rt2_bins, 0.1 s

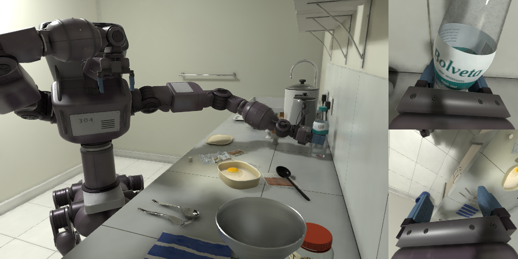R 456 73 351, 0 0 -100, 4 100 0, 94. L 627 914 92, 75 64 -17, 65 -76 0, 61. Camera 1452 -59 449, -89 38 -26, 40 92 -2

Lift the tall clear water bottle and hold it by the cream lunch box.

0 130 131 129 129 129 110 0 125 125 138 128 128 128 98
